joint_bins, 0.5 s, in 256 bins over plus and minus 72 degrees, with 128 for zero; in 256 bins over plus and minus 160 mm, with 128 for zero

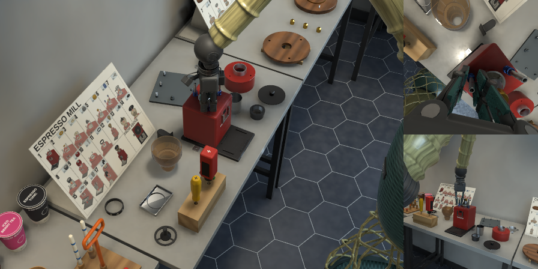R joints 140 17 14 106 -36 -42 13, 732 -229 200, 0 -1 -100, 27 -96 1, 20. Torso joints 643. Base. Camera 485 972 1452, 14 -64 -75, -98 -21 0

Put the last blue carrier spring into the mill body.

130 128 128 128 129 126 127 45 128 128 128 128
